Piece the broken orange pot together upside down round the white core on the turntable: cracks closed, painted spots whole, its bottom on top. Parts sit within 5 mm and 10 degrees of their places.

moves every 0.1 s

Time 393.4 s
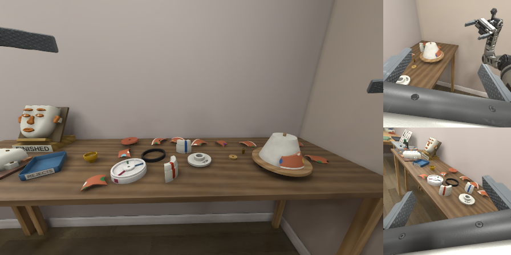C518 R566507295419507558551460576110e619575260 L458490289593507536534524409110e390556264 E489517

hold
R500498500 L500498500
R500492500e500492500 L500492500e500492500
R500484500e499484500 L500484500e500484500
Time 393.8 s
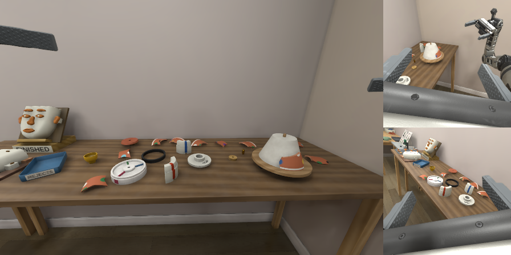C518 R566506295419507558551460576110e619574260 L458489289593507536534524409110e390556265 E489517

R500478500e500478500 L500478500e500478500
R500474500e503474500 L500474500e500474501
R500476500e502475500 L500476500e500476501
R500478500e501478500 L500478500e500478500
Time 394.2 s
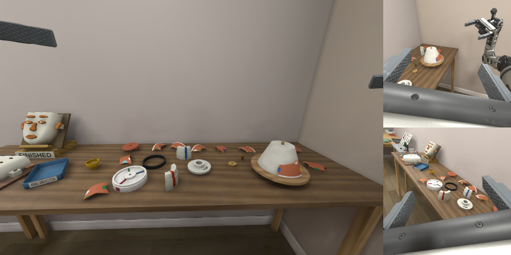C518 R566505295419507558551460576110e620574260 L458488289593507536534524409110e390556265 E489517

R500480500e500480500 L500480500e500480500
R500481500e499481500 L500481500e500482500
R500481500e499481500 L500481500e500481500
R500480500e500480500 L500480500e500480500
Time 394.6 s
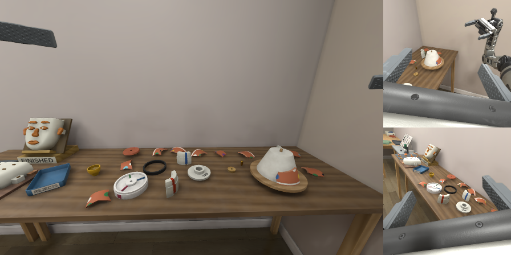C518 R566505295419507558551460576110e620574260 L458488289593507536534524409110e390556265 E489517

R500481500e500481500 L500481500e500481500
R500486500e497486500 L500486500e500486498
R500494500e496494500 L500493500
hold
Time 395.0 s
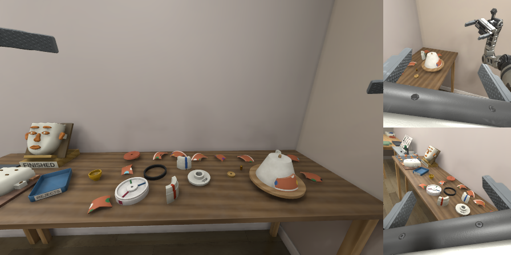C518 R566507295419507558551460576110e619575260 L458490289593507536534524409110e390556264 E489517

hold
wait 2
R500499500 L500500500 E500501
E501517
E501545
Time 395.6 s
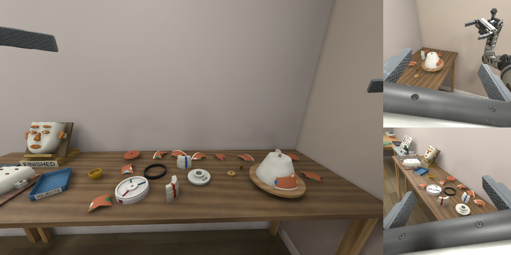C519 R566506295419507558551460576110e619574260 L458490289593507536534524409110e390556265 E489518

E502575
E503591
E503587
E502561
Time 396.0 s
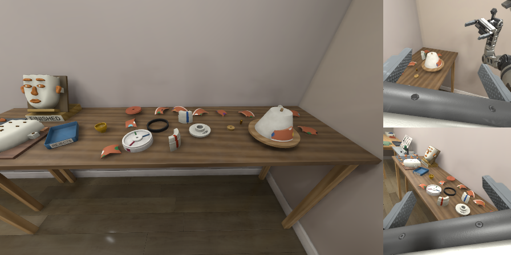C538 R567498295420507559552460575110e619566260 L459482291593507535533524409110e391548267 E490537

hold
hold
hold
hold
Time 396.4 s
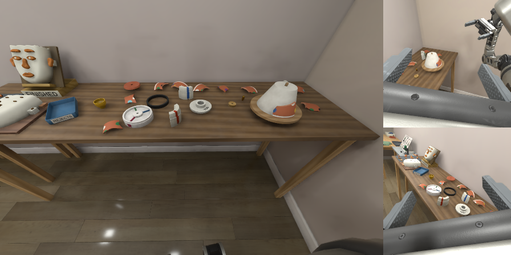C544 R567496296420507559552460575110e619564261 L459479292593507535532524408110e391545269 E490544

hold
hold
R492505510501496497476
R484511522502492493500
R479516530502490490500
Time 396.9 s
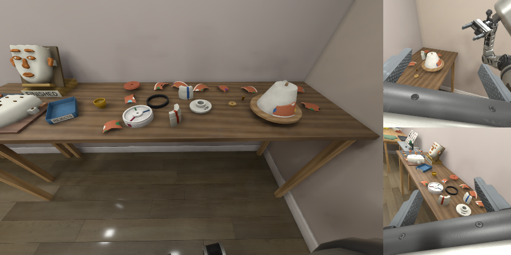C544 R563499302416512553543455578086e619563261 L459479292593507535532524408110e391545269 E490544

R476519533502489489500
R474522534503488489500
R474524534504487488500
R475525533504488488500
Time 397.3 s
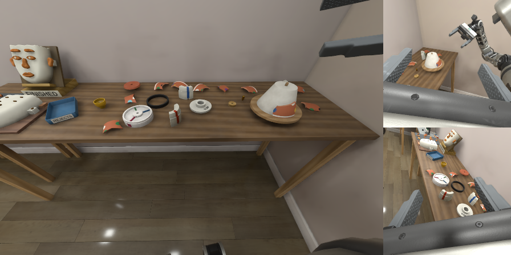C544 R552509317411525538519446582086e622557262 L459479292593507535533524408110e391545269 E490544

R476525531504489489500
R482521523503492492500e510463497
R488515516502495494500e510462492
R490512511502495495500e510450487
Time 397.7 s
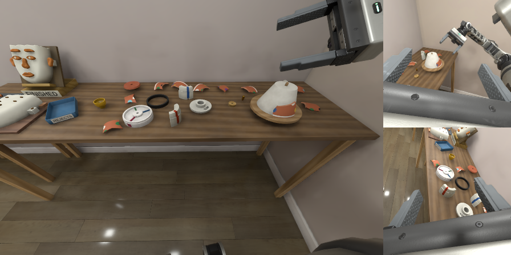C544 R544517326410534528503442581086e626541262 L459479292593507535533524408110e391545269 E490544

R492511511502496496500e507432480
R492512513501497495500e499429485
R491513516502497494500e491444501
R486518516502494494500e487459514
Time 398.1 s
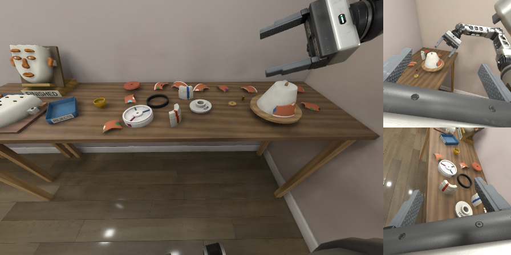C544 R540523332412541524494440580086e626514257 L459479292593507535532524408110e391545269 E490544

R491512511502496496500e491478512
R497505504
hold
hold
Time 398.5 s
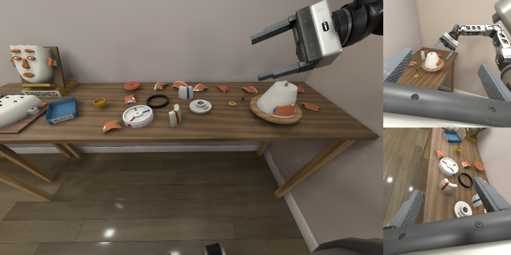C544 R539525334412543522490439579086e624509260 L459479292593507535532524408110e391545269 E490544

hold
B500500495
B500500485
B500500473
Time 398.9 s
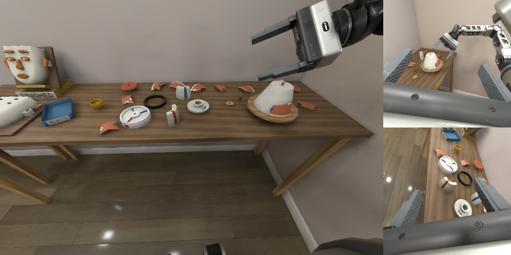C544 R539525334412543522490439579086e624509261 L459479292593507535532524408110e390545268 E490544

R501500500 B500500462
L501500500 B500500451
B500500442
R501500500 B500500435
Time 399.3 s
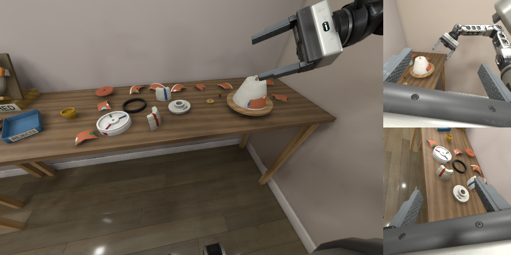C544 R539526334412543522490439579086e623509263 L459479292593507535532524408110e390545266 E490544

B500500430
B500500425
L501500500 B500500422
B500500422
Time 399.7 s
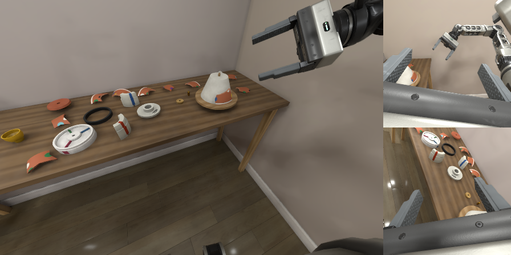C544 R539526334412543522490439579086e623509264 L459479292593507535532524408110e389545265 E490544

R500500499 B500500423
B500500426
B500500430
B500500437
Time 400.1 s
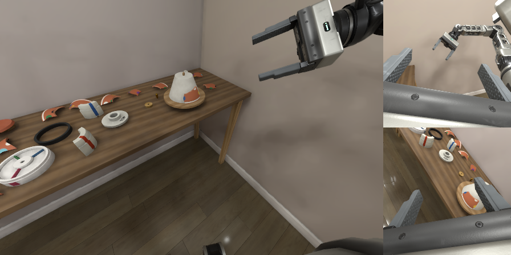C544 R539526334412543522490439579086e624509260 L459479292593507535532524408110e391545269 E490544

L499500500 B500500445
B500500454
B500500464
R499500501 B500500475
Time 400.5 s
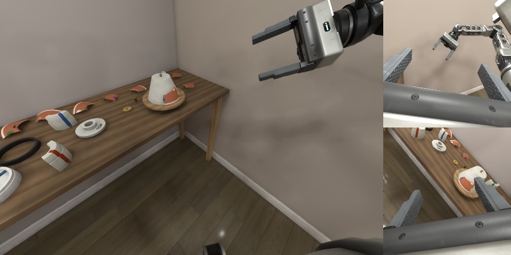C544 R539526334412543522490439579086e624509261 L459479292593507535532524408110e390545268 E490544

L499500500 B500500487
B502500499
R499500500 B507500510
B515500522
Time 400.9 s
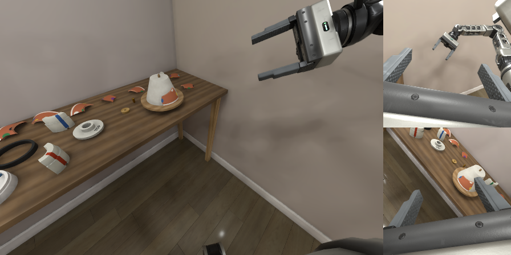C544 R539525334412543522490439579086e624509259 L459479292593507535532524408110e391545269 E490544

L499500501 B524501533
R498501502 B532501544
L498501501 B538502553
B543502561
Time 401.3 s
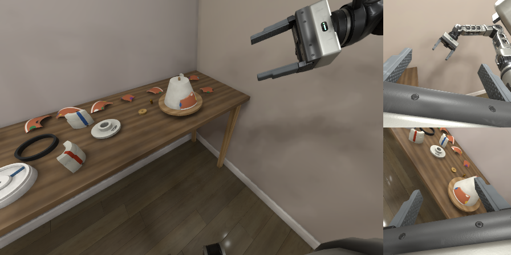C544 R538526334412543522490439579086e625508255 L459479292593507535533524408110e392545269 E490544

B548503567
B552503573
R499500501 B554504577
L499500500 B555504578
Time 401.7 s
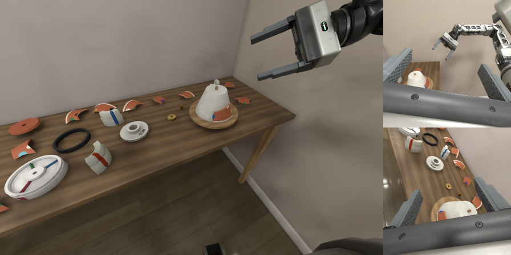C545 R538526334412543522490439579086e625508254 L459479292593507535533524408110e392545269 E490544

B555504578
B554504576
B552504573
B548503567
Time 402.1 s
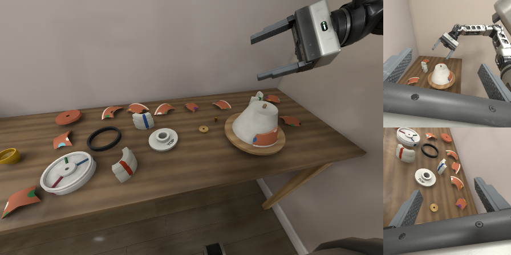C545 R538526334412543522490439579086e625508254 L459479292593507535533524408110e392545269 E490544

B543503561
B537502553
B531501544
B523501533
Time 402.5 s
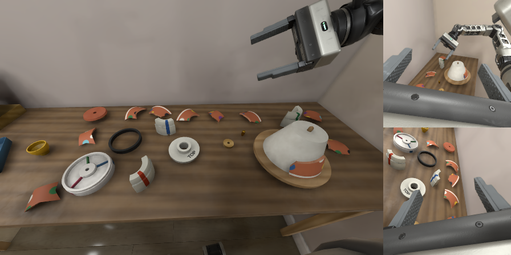C545 R538526334412543522490439579086e625508257 L459479292593507535532524408110e392545268 E490544

B515500522
R501499498 L501499499 B507500510
R502499498
hold
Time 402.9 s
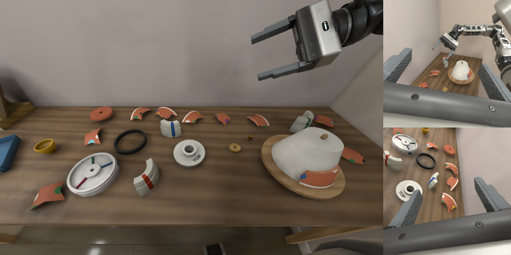C544 R539525334412543522490439579086e624509260 L459479292593507535532524408110e391545269 E490544

hold
hold
R503509495502501499500
R507517488504503499500e512539490
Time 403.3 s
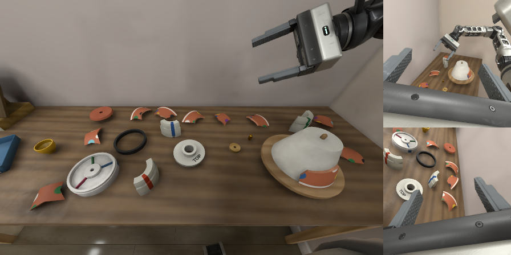C544 R540528332413543524491438578086e625511259 L459479292593507535532524408110e391545269 E490544

R507520486505503499500e514570496
R502523490505502497500e502586509
R499525495506503495500e494574509
R501526497506505494500e493553499
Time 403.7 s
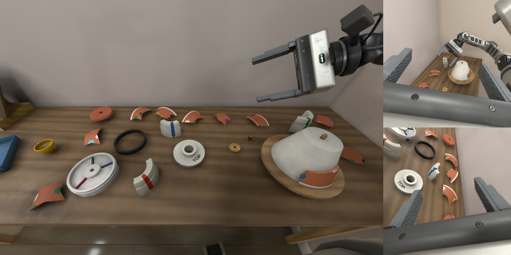C545 R540538328416545532491432572086e627542260 L459479292593507535532524408110e391545268 E490544

R501524497507504494500e494533495
R496522504506502493500e499504499
R490520512505501491500e504480505
R488519516505502490500e501478513
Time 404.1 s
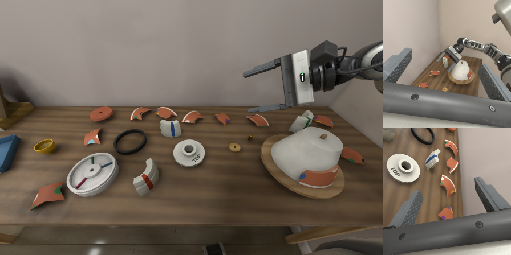C544 R538546330422550538486427567086e626546260 L459479292593507535532524408110e391545269 E490544

R489518517504502490500e493498522
R488515519503500491500e483520532
R486513521501499491500e477528537
R484513521501499491500
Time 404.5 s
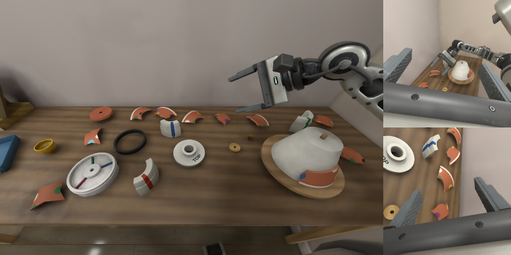C544 R532554340431560541475427564086e620552272 L459479292593507535533524408110e391545269 E490544

R481515524501499488500
R475519531500497485500
R473520532499496485500
R477518526498497486500
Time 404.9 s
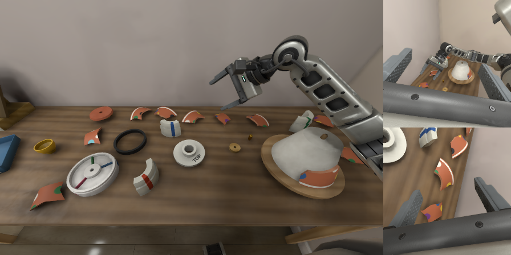C545 R522562352443573537458435563086e604557290 L459479292593507535533524408110e391545268 E490544

R482516520498497488500
R484515518498497490500
R501501501500500500500
hold
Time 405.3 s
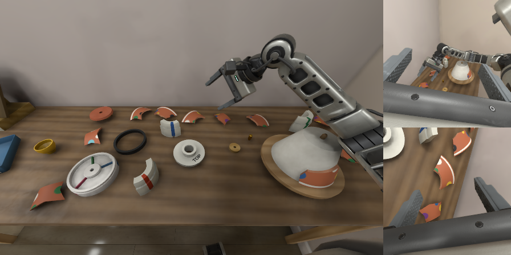C544 R521563354445575536455437563086e600557295 L459479292593507535532524408110e391545269 E490544

hold
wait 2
Re502496500
Re508486499
Re513478498
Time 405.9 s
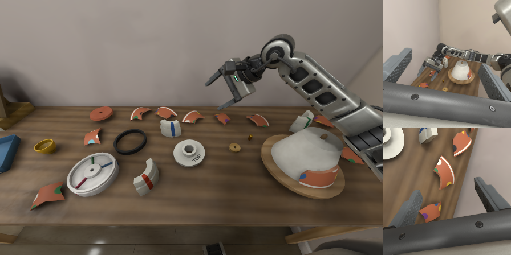C544 R520563354445575536455437563086e601554294 L459479292593507535532524408110e391545269 E490544

Re513475498
Re511475498
R500500500e509476498
Re507478498
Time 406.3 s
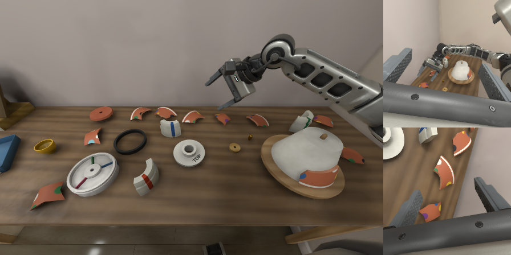C544 R520563354445575537455437563086e606544294 L459479292593507535532524408110e391545269 E490544

Re506479498
Re505478498
Re503479499
Re503479499
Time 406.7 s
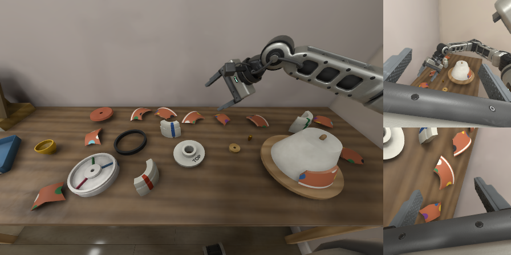C544 R520564354445575536455437563086e608535293 L459480292593507535532524408110e391546268 E490544

Re501478499
Re500478499
Re500473498 Le500499500
Re500465497
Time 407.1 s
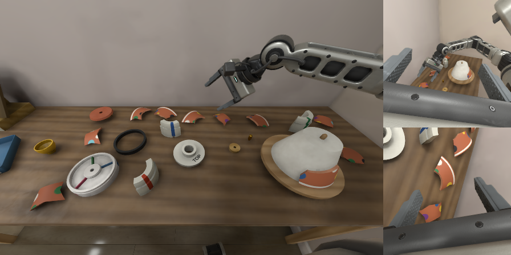C544 R520563354445575536455437563086e609528292 L459479292593507535532524408110e390545268 E490544

hold
hold
hold
R493509506499498495500
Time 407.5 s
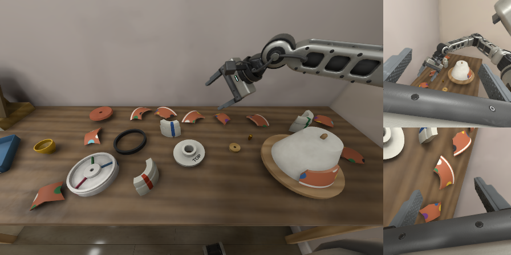C544 R520563354446576536454437563086e609522292 L459479292593507535532524408110e390545269 E490544

R486519512498496490500
R479526517497494487500
R477528519497493486500
R477528519497493485500e454497528
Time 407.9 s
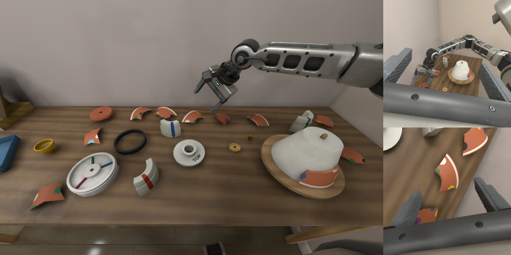C544 R511575361459587528437451560086e595522303 L459479292593507535533524408110e390545269 E490544

R479527517497493485500
R485523513498494488500
R491519508498496491500
R496510504499498495500
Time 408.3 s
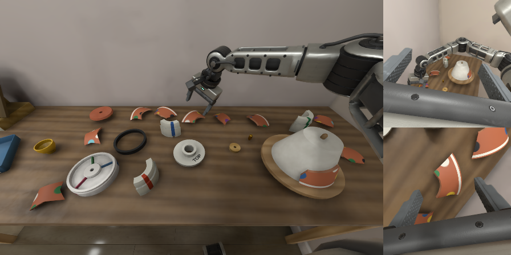C544 R505584366472593522426464556086e579523311 L459479292593507535533524408110e390545269 E490544

R499503501
hold
hold
R496518513497501495486
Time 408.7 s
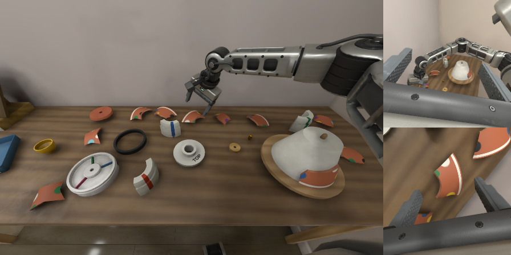C544 R505584366472594522425465556086e578523311 L459479292593507535532524408110e390545269 E490544

R492536525494503489500
R491541522493503488500
R494534514495503489500
R498524507497502494500
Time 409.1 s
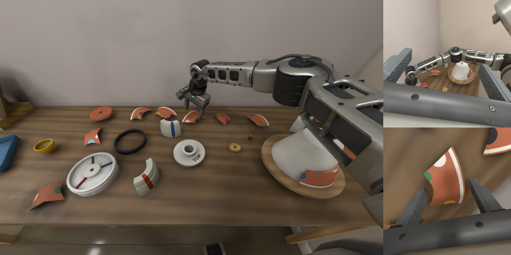C544 R502601375489599513423483562072e557531315 L459479292593507535532524408110e391545269 E490544

R498516503
R500509502
R499504501
R499502500
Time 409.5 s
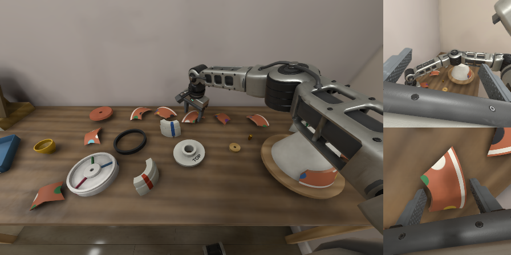C544 R502604376490599513423484562072e553534315 L459479292593507535532524408110e391545269 E490544

hold
hold
hold
R500500500500500500496
hold
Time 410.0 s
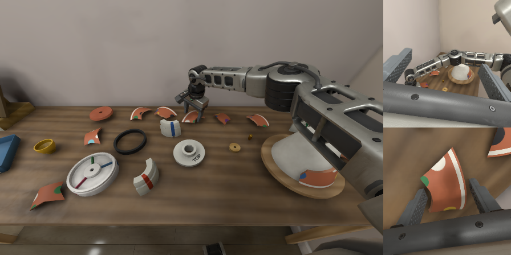C544 R502604376490599513423484562068e553534315 L459479292593507535532524408110e391545269 E490544

R500500500500500500496
hold
R500500500500500500496
hold
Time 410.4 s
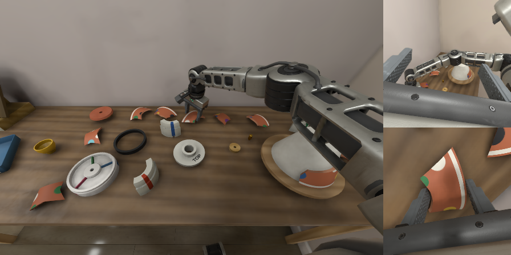C544 R502604376490599513423484562060e553534315 L459479292593507535532524408110e391545269 E490544

R500500500500500500496
hold
R500500500500500500496
hold
R500498500
R500494500
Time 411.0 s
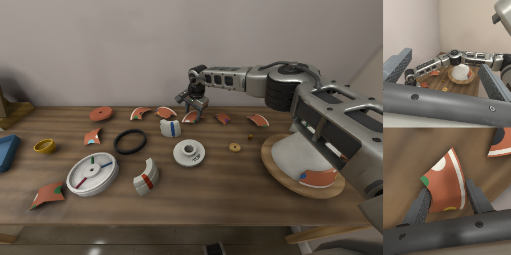C544 R502604376490599513423484562058e553534315 L459479292593507535532524408110e391545269 E490544

R500486500
R500476500
R500470500
R500469500
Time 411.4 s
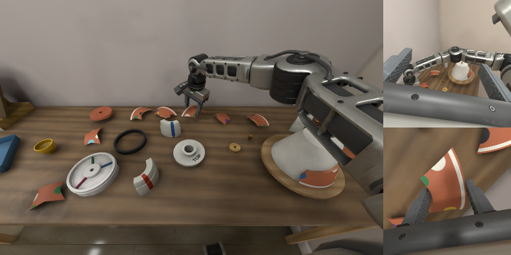C544 R502593376489599513423484562058e555530315 L459479292593507535532524408110e391545269 E490544

R500477500
R501489500
hold
hold
hold
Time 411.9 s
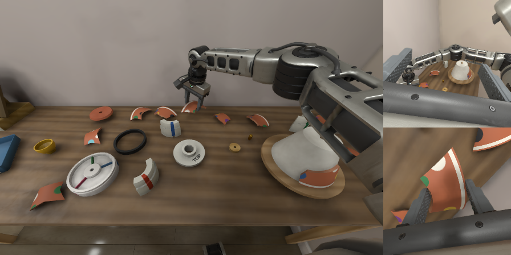C544 R502589376490599513423484562058e555527315 L459479292593507535532524408110e391545269 E490544

R504487503500502503500
R509474506499504508500
R517466507498506512500
R523465506498506514500
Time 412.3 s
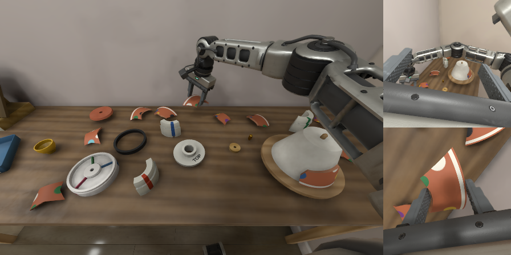C544 R506580378480597512429477567058e562524314 L459479292593507535532524408110e391545269 E490544

R528466505497506514500
R532470502496506514500
R535476499495506514500
R538481497495506515500e538499488
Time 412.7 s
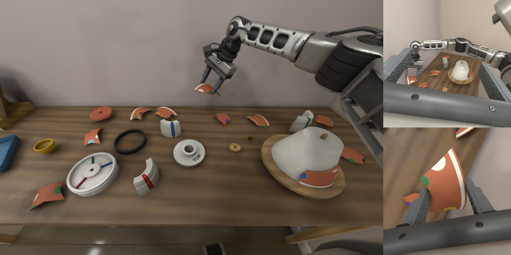C544 R520567379461592510442467574058e577522311 L459479292593507535532524408110e391545269 E490544

R540486495494506514500e536502486
R540490493493505513500
R535495491493504512500
R527498493493505509500
